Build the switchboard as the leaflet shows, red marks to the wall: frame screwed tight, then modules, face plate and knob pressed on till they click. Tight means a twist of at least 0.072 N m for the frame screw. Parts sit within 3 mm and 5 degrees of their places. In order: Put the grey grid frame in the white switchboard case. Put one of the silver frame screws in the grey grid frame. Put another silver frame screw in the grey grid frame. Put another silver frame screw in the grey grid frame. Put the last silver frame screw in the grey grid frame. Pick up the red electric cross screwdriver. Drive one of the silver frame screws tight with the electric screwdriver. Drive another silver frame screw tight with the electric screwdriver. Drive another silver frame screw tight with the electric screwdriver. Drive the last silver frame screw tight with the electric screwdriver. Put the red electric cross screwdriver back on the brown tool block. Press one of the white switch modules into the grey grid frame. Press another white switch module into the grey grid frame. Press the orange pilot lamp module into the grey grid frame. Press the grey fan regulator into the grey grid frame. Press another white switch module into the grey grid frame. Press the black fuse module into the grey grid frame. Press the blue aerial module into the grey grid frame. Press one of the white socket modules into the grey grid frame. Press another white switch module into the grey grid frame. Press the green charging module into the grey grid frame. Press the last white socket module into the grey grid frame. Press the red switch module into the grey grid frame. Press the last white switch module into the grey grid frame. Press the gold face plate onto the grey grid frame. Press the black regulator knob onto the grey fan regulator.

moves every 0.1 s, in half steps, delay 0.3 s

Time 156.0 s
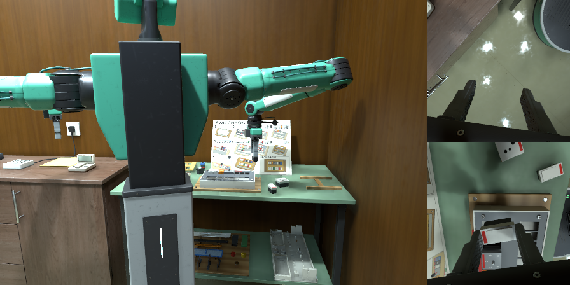C511 R538581576500600500499500400044e608500521 L330553555500600500546500411062e287502472

R471554504
R492538498
R501516498502500501500
hold
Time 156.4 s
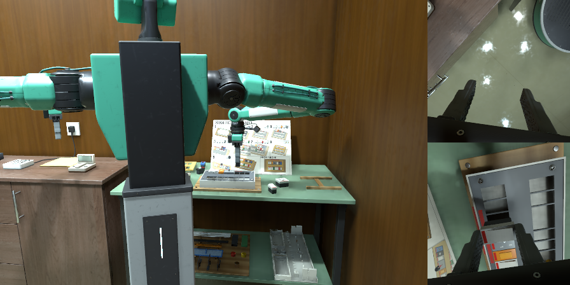C511 R524592580500600499486499401044e602521533 L329553555500600500546500411062e287502472

R501498498
hold
hold
hold
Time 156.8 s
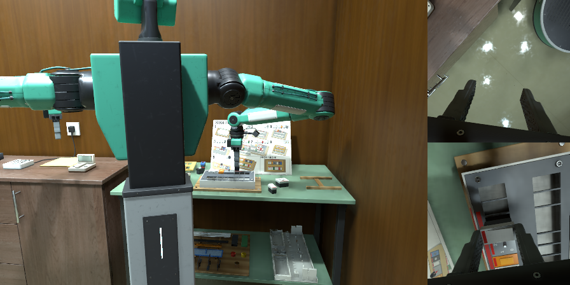C511 R524594580500600500486500401044e602522533 L329553555500600500546500411062e287502472

R504500497
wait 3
R500504500
R498512499
R498520499
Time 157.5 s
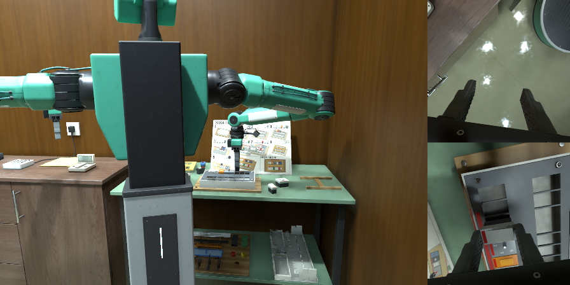C511 R524594580500600500486500401044e602521532 L329553555500600500546500411062e287502472

R500522500
R503524499
R502524496
R502528496
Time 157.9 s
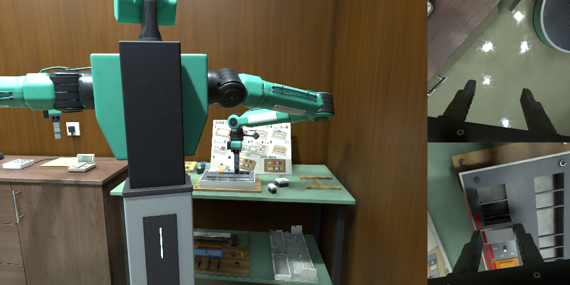C511 R524598580500600500486500401044e602524533 L329553555500600500546500411062e287502472

R502534496
R503528499e495510506
R503522499
R503510499
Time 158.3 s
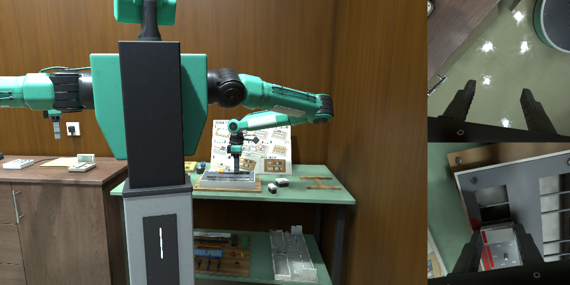C511 R524602580500600500486500401044e601526533 L329553555500600500546500411062e287502472

R504502497
R504498497
hold
hold
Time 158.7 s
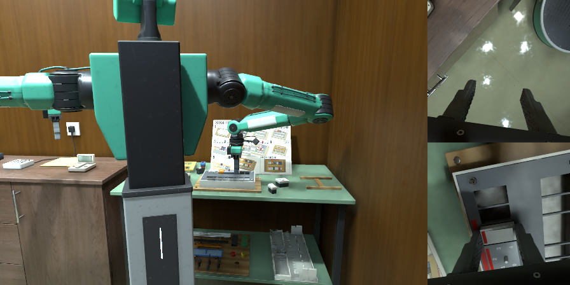C511 R524603580500600500486500401044e601525533 L329553555500600500546500411062e287502472

hold
R501498498500500500512
hold
hold
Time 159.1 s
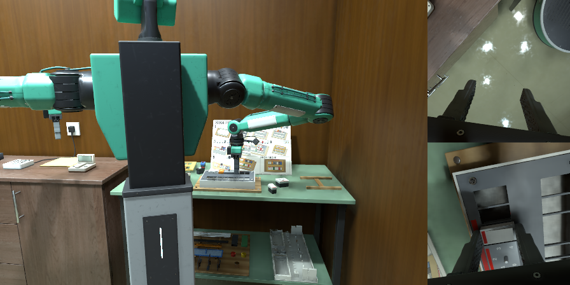C511 R524603580500600500486500401045e601525533 L329553555500600500546500411062e287502472

hold
R501498498
R501484498
R501470498
R501464498
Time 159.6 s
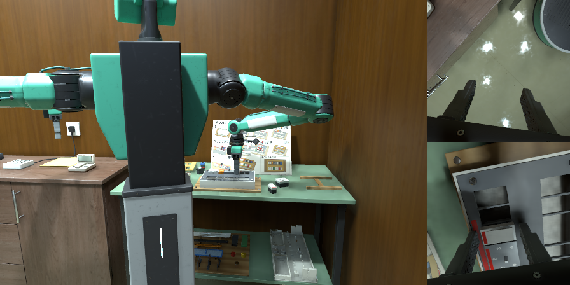C511 R524602580500600500486500401056e601525533 L329553555500600500546500411062e287502472

R501468498
R501478498
hold
hold
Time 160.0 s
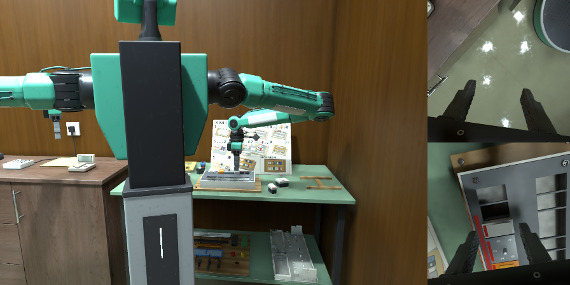C511 R524596580500600500486500401056e602522533 L329553555500600500546500411062e287502472

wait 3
B499501494
B498503483
B496505469
R501498498 B494507457
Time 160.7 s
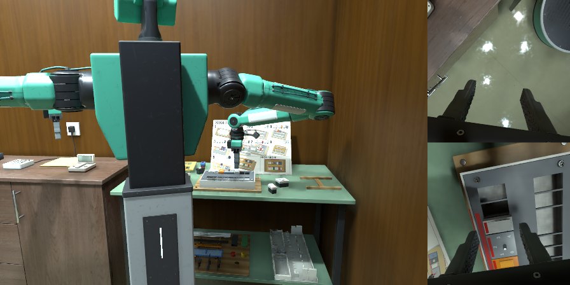C511 R524595579500600500485500401056e602522532 L330553556500600500545500411062e287502473

B493508446
B492510437
B491511430
B490512424
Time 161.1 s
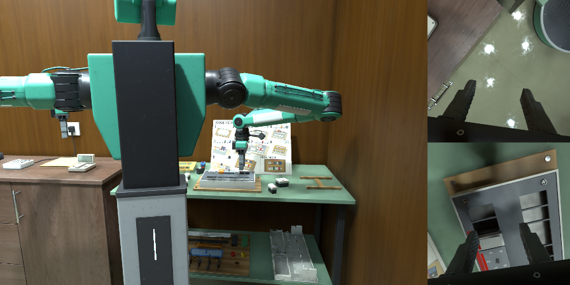C511 R533595570500600500476500403056e607522511 L337553565500600500536500407062e287502490

B490512421
B490513421
B490513421
B491512424
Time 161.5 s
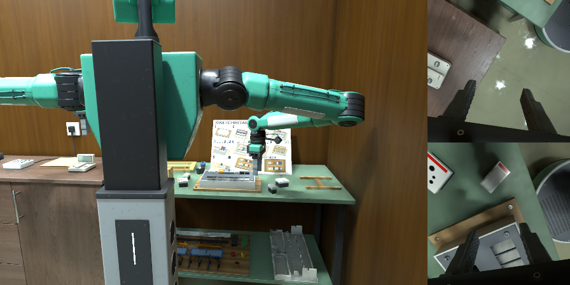C511 R548595546500600500456500410056e608522472 L355553582500600500516500401062e291502520

B492511431
B492510439
B493508448
B495506459
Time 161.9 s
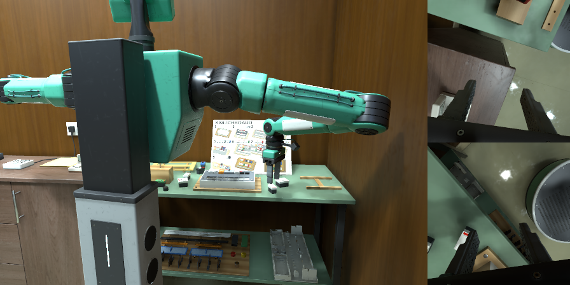C511 R558595518500600500438500422056e601522434 L378553596500600500494500400062e302502549

B497504472
B498502485
hold
hold
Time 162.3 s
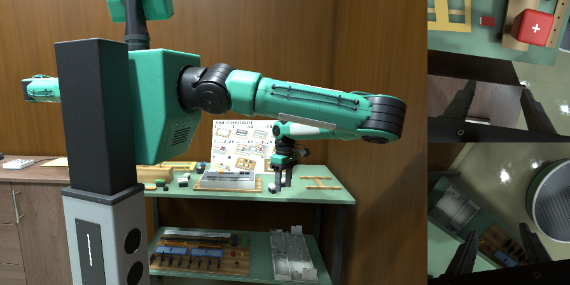C511 R562595500500600500427500431056e593522413 L394553602500600500480500402062e311502564

L502498500500500500495
L519498510500504500500
L543498525500510498500
L569500541500516498500
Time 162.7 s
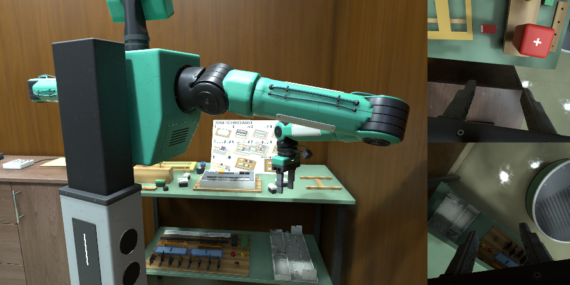C511 R562595498500600500426500433056e593522412 L396553603500600500479500402062e311502565

L593500552500520500500
L608500554502524500500
Re500502500 L615498553502526500500e607496579
L617496544502526500500e612492572
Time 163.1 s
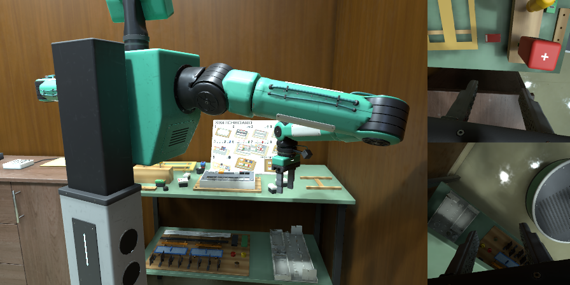C511 R562595498500600500426500432056e593522412 L407553609500600499471500404057e323503577

L622496537502526500500
L625498524502526500500
L628498511502526500500
L628500492502526500500e618500538
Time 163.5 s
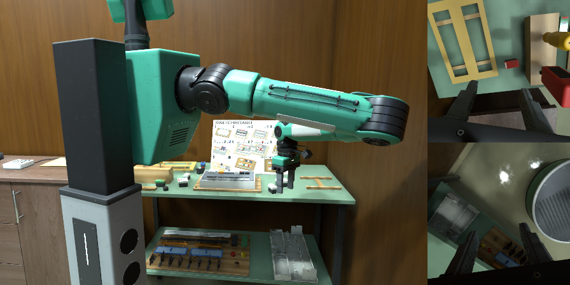C511 R562595498500600500426500432056e593522412 L434553620500600499452499412057e346502592

L626502478501526498500e618498529
L621514471501524498500e612506522
L608534472500522498500e606516514
L575572480500516500500e578534506
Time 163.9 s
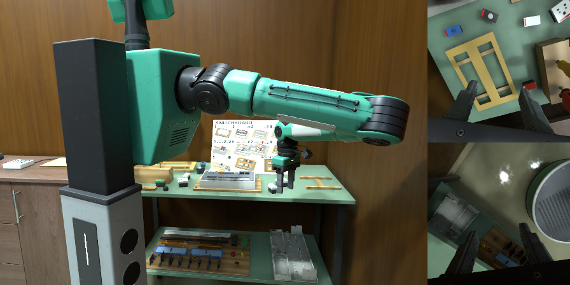C511 R562595498500600500426500432056e593521412 L458553620499600500438499422057e370502601

L539604491502508500500e541548500
L509624496e520560497
L498626499e507564494
L494622499e511560493
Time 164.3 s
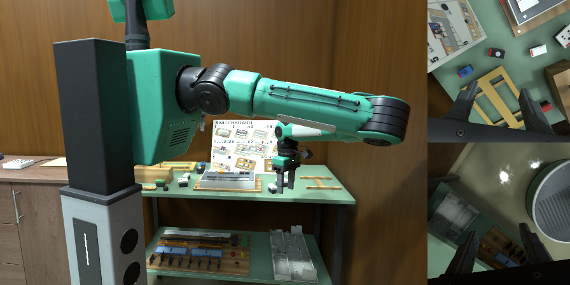C511 R563595498499600500426500432056e593521412 L478564616499600500428499431057e387508602

L496612499
L498582499
L498556499
L496526499
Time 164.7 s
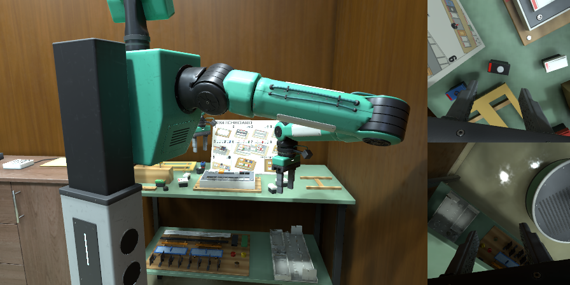C511 R562595498500600500426500432056e593521412 L479590615499600500428499431057e389520601

L496508499
hold
hold
hold
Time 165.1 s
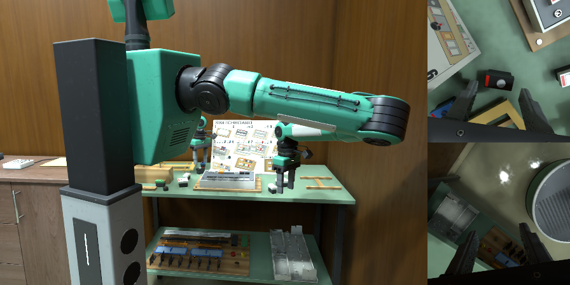C511 R562595498500600500426500432056e593521412 L479600615500600500428500431057e389524600

hold
hold
L496498501
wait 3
L497516497
L497532497
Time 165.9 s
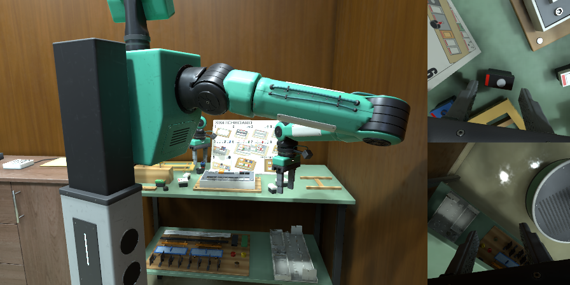C511 R562595498500600500426500432056e593521412 L479600616500600500428500431057e389524600

L497538497
L498530499
L498518499
hold
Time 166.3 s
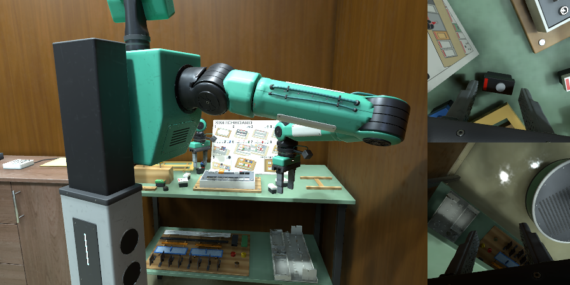C511 R562595498500600500426500432056e593521412 L479606615500600500428500431057e390527599

hold
hold
L498498499500500500471
hold
hold
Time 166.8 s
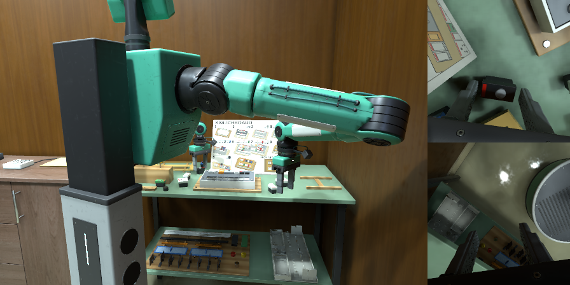C511 R562595498500600500426500432056e593521412 L479608615500600500428500431057e390528599

hold
L498488500
L498468500
L503442495e502468508
